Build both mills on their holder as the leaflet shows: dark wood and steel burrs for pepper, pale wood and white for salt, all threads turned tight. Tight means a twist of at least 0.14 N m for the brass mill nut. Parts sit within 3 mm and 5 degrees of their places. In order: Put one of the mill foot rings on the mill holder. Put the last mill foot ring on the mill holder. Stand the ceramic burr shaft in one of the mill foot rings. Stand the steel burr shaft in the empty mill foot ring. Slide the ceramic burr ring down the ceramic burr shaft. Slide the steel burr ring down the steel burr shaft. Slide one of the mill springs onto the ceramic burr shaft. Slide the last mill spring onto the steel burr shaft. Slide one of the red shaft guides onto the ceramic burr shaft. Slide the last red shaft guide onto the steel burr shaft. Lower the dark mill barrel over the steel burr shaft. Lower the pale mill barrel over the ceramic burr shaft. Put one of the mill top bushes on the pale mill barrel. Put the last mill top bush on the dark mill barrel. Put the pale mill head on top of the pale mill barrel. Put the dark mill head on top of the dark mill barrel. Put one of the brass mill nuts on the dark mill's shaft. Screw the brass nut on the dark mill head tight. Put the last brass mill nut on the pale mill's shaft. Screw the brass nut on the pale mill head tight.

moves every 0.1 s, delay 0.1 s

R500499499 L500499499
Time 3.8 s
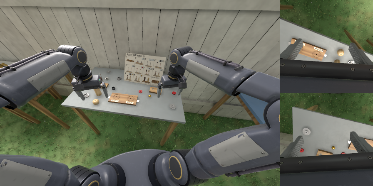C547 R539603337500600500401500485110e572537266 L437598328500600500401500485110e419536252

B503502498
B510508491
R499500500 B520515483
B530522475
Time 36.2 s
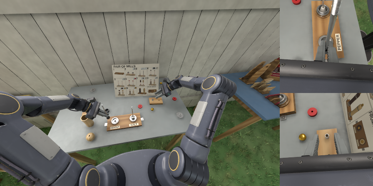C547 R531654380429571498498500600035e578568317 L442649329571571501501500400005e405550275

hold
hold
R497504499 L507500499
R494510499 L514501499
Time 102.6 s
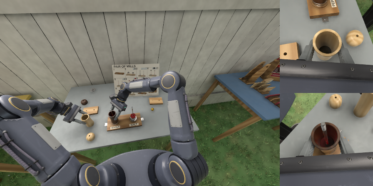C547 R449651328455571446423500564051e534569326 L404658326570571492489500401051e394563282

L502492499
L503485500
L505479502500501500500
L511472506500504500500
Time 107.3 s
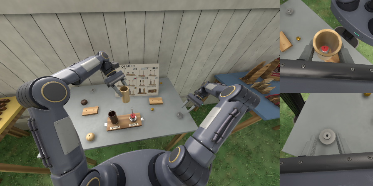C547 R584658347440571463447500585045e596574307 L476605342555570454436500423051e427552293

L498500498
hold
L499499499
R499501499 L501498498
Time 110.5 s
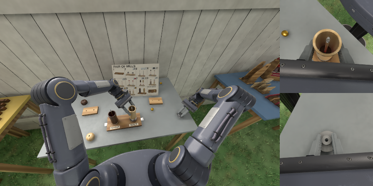C547 R578670343439570463448500585023e597577309 L485645334557570458441500419051e428558299

L499507499
L499505499
L499503499
L499502499
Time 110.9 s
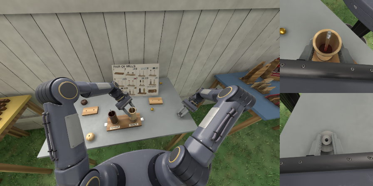C547 R578670343439570463448500585023e597577309 L485649334557570458441500419051e428559301

L499501499
hold
L500500499
hold
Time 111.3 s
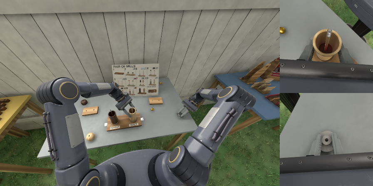C547 R578670343439570463448500585023e597577309 L485650334557571458441500419051e428560301

hold
hold
R499495499 L499500499
R498491499 L499501499
R495485499 L499501498
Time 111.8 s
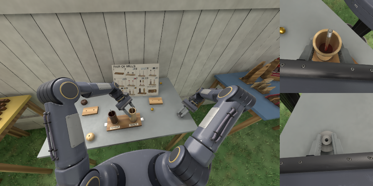C547 R578670343439570463448500585023e597577308 L485650334557571458441500419051e428560301

R491480498 L499501498500500500515
R481476497501501500500
R469474497500503500500
R459474497500504500500
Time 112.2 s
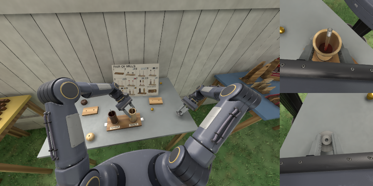C547 R574662343439571464449500586023e594570305 L485651333557570458441500419051e428560302

R453475496500504500500
R451475495500504500500
R451474496500505501500e488481487 L499499500
R450474496500505501500 L497497501
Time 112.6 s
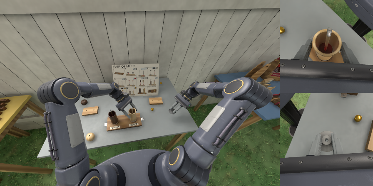C547 R555652342438571467454500589023e588560301 L485651334557570458441500419066e428560302

R451476496500504500500 L494495502
R451475496500504500500 L489491506
R451475496500504501500 L484488510
R451475495500504501500 L481486513500499500500
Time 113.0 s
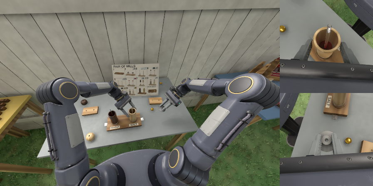C547 R533641340435571472460500592023e582552295 L483649335557570458441500419066e428560301

R451475495500505500500 L478486515500497500479
R452475496500505500500 L476490516500494500500
R451475496500504501500 L473494518500490499500
R455478496500504501500 L471500521499485499500
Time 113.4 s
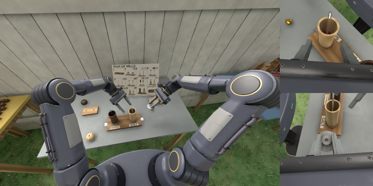C547 R512630339433571476466500594023e576547292 L474644342559570461445500417066e424560300

R461480496500504500500 L470503522499482499500
R473485497501503500500 L470505522500482499500
R482490498 L469505523500481499500
R492496499 L469505523500481499500
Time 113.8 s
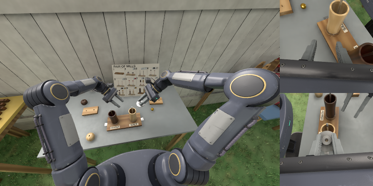C547 R496622338432571480471500596023e572544290 L461645352568569476467500406045e418562300

L468505523500481499500
R500499499 L468504524500481499500
L469504523500482499500
L468504523501482499500
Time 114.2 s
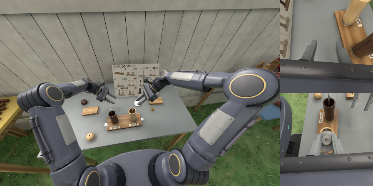C547 R493621338432570480472500596023e571544290 L447647363573568496495499400045e411565299

L467505523501481499500
L468504523501481499500
L467504523500481499500
L467504523500481499500
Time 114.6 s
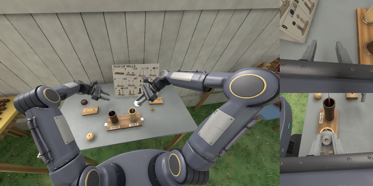C547 R493621338432570480471500596023e571544290 L431649375572566520527500404045e405569299

L468505523501482499500
L467504523501481500500
L466504523501481500500
L466504523501481499500
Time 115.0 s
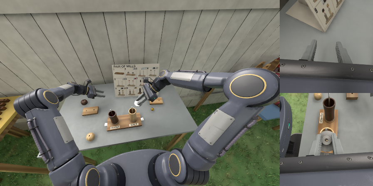C547 R493621338432570480471500596023e571544290 L418651384566566537549499413045e402572299

L466505523501481499500
L466504522501481500500
L465504522501481500500
L465504522502481500500
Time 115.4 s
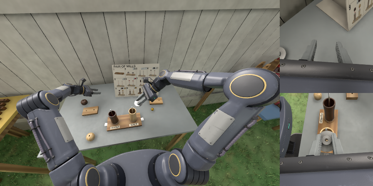C547 R493621338432570480471500596023e571544290 L403654394554564554572499430045e400576300

L465504523502481499500
L466504522501482499500
L466504521501482500500
L469503519502483500500
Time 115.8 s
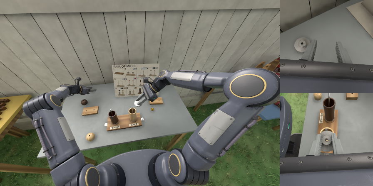C547 R493621338432570480471500596023e571544290 L387656404537563568588499453045e398582303

L472502517501484500500
L480502512501488501500
L489500507501493501500
L495500503
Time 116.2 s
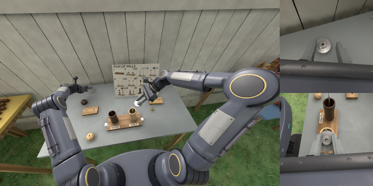C547 R493621337432570480471500596023e571544290 L375658412521562576597500474045e399588305

hold
hold
hold
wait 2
R502500499
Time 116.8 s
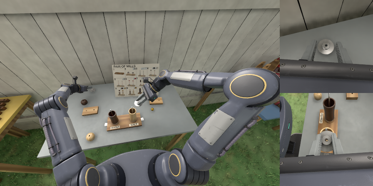C547 R493621338432570480471500596023e571544290 L374658413519562576597500476045e399589306

L502498499
R502500499
hold
hold
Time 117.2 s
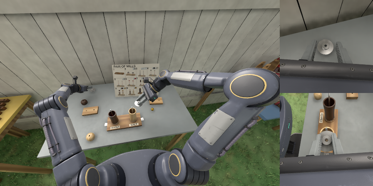C547 R494621338432570480471500596023e571544290 L374658413519562576597500476045e399588306

hold
R494499498 L501504501
R488500496 L502510503
R481501493 L502517506
R478501491 L503521509
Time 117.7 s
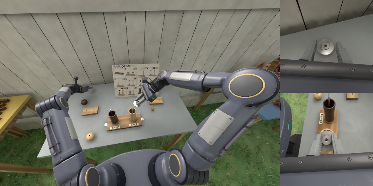C547 R491622337432570480471500596023e570544291 L374660414519562576597500476045e399591307

R482502493 L503520508
R489504496 L503515506
R494505497 L502509504
R498507498 L502505503500500500460
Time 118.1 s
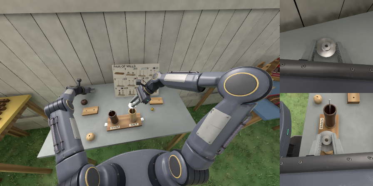C547 R484623335432570480471500596023e568544293 L375668418519562576597500476045e400600310

R500511499 L501502501500500500460
R501515499e502507512 L501500499500500500460
R501520498
R501522499 L501499499500500500462
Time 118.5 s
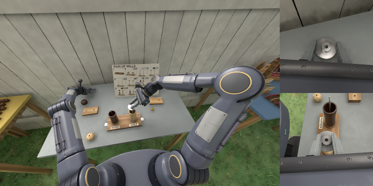C547 R483628334432570480471500596023e568546296 L376670419519562576597500476038e400602311

R501517499
R501511499
R501506500
R501504500
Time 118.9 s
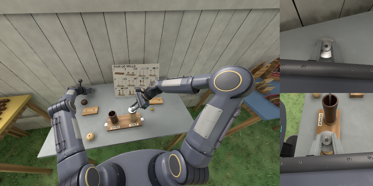C547 R483636334432570480471500596023e568549301 L376670419519562576597500476021e400603311

R501503499
R501502499
R500501499
hold
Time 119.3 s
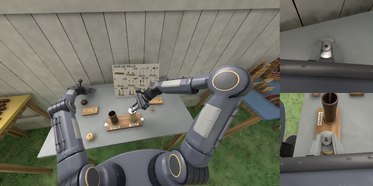C547 R483638334432570480471500596023e568550302 L376670419519562576597500476021e400603311

R501500499
hold
hold
hold
R500500499 L501496498
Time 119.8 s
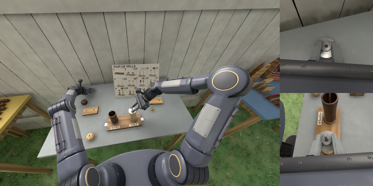C547 R483638334432570480471500596023e568550302 L376670419519562576597500476021e400603311

R500501499 L501492498
L502485497501501500500
R501501499500500500512 L505480493501502500500
L512477485500506500500
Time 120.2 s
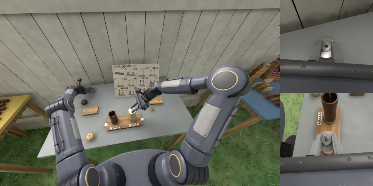C547 R483639334432570480471500596023e568550302 L376667418520562576597500475021e400600310

L519476476500510500500
L524478468500514500500
L529479462500516500500
L532479458499518500500
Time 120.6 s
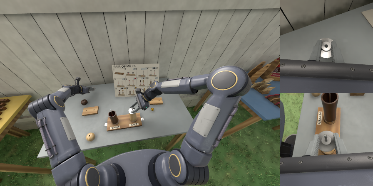C547 R483639334432570480471500596035e568550303 L385657407531562572592500460021e398586304

L532479457499519500500
R504498500 L531480458500518499500
R507495501 L531480457500518499500
R513490502500501500500 L531480457499519500500
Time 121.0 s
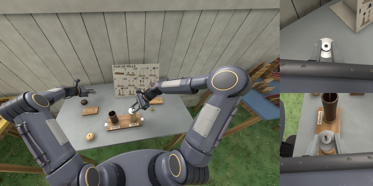C547 R484638335432570480471500596035e568550303 L398649389549561562578500438021e397571294

R520488504500501500513 L532479456500519500500
R529490505500503501500 L531480457500518500500
R536494506500506502500 L530480457499518500500
R543499508499509502500 L530479457499519500500
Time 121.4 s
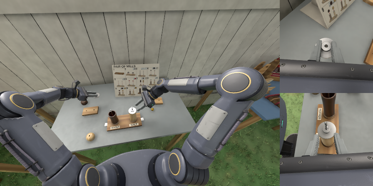C547 R494634337431570482475500597035e572548297 L411640371564562547559500419021e398561284

R546503512499511502500 L530480457500518500500
R544505521500513503500 L530480456500518499500
R538505530500513503500 L529480457500518499500
R535505539500514503500 L529480456499519500500
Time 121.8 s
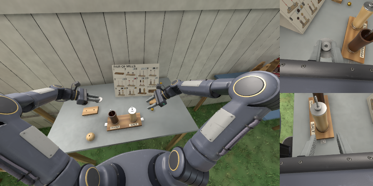C547 R512635345426567495493500600048e578547291 L424632352574561528536500407021e401552275

R532504544500513503500 L528480457499518500500
R532504546500513502500 L525482461500517500500
R532504546500514502500 L522484466500514500500
R531503546501514503500e511518515 L516488475500510500500
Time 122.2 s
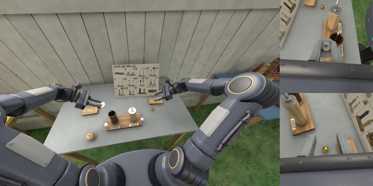C547 R527638364424564509512500599048e582552296 L436624335578562509511500401021e405546266

R531503546501514503500e511519516 L509493484500507500500
R532504547501514503500e509519517 L504496492
R531504546502513502500e507520518 L501498497
R532504546502514502500
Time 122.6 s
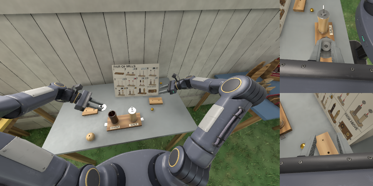C547 R541640385424560526532501595048e586560303 L439621329579562502503500400021e407544263

R532503546502514503500
R532503546502514503500
R532504547502514502500
R527506546502514502500
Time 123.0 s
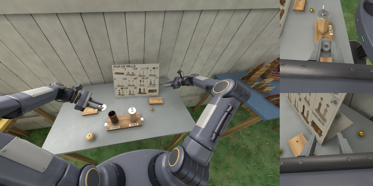C547 R555641406429556542551500586048e588570311 L439621329579562502503500400021e407544262

R521511545502514502500
R511519544502514502500
R501526541503514502500
R494528537503513502500
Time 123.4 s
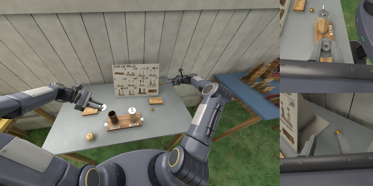C547 R563648425437553557567500574048e587583320 L439621329579562502503500400021e407544262

R492526532502511501500
R493519523502508501500
R494513514501505501500
R497505506501503500500
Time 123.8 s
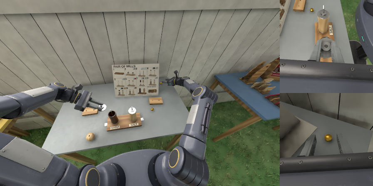C547 R561659438444550566577500564048e583595328 L439621329579562502503500400021e407544262

hold
hold
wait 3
L499500499
R499498499
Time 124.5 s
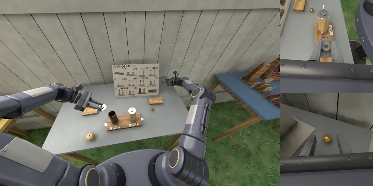C547 R560660439446550567578500563048e583597329 L439621329579562502503500400021e407544262

hold
hold
hold
R497504501 L506499499
R495510504 L512500499
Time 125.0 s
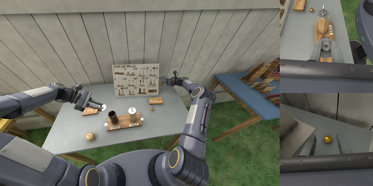C547 R560659439446550567578500563048e582597329 L439621329579562502503500400021e407544262

R493517507 L519501499
R492519509 L523501499
R492519508 L519502499
R495515506 L512504499
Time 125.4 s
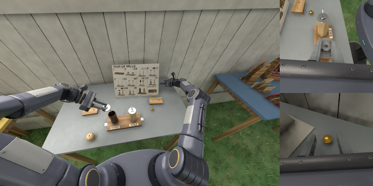C547 R557666442445550567578500563048e579604332 L447622329579562502502500400021e408543262

R496510504 L507506499
R497506502500500500460 L503507499
R498503500500500500460 L500511499
R500499499500500500460 L499515499
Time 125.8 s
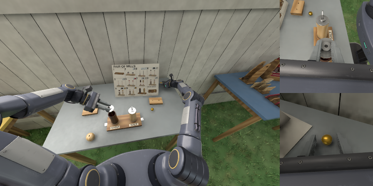C547 R555672444445550567578500563048e577611334 L451624329579562502503500400021e408543264

L500520498
R500499498500500500462 L500522498
L499518499
L499511499
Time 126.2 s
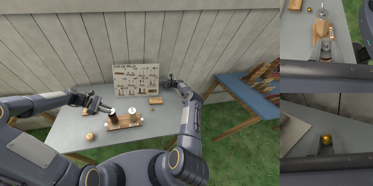C547 R555672444445550567578500563024e576611334 L451633329579562502503500400021e407546268

L500506499
L500503499
L500502499
L500502499
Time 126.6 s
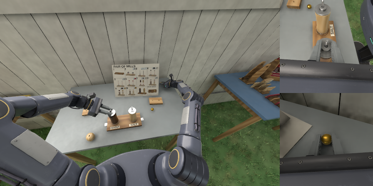C547 R555672444445550567578500563023e577611334 L451637329579562502503500400021e406547270

L500502499
hold
hold
hold
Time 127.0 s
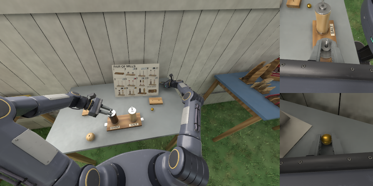C547 R555672444445550567578500563023e577611334 L451638329579562502503500400021e406547271

L500500499
L500501499
hold
L499501499500500500514
hold
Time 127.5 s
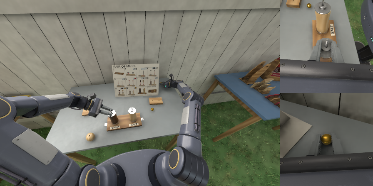C547 R555672444445550567578500563023e577611334 L451638329579562502503500400021e406548271

L500500499
hold
L500499499
L497497499
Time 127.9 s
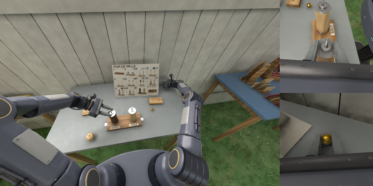C547 R555672444445550567578500563023e577611334 L451638329579562502503500400035e406548271

L493495498
L488492498
L482490497500500500540
L476494493500500501540
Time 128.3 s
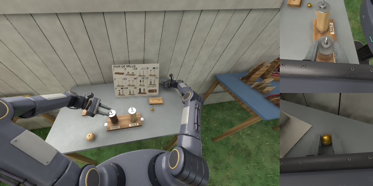C547 R555672444445550567578500563023e577611334 L447636329579562502503500400035e406547270

L472501487500500501540
L469511480500500502540
L466519475500500503540
L466524472500501503527
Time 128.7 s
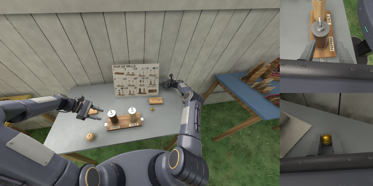C547 R555672444445550567578500563023e577611334 L434638323577564502503500400057e404547266

L466526471500501504500
L465526470499500504500
L465526470499500504500
L468524473500500503500
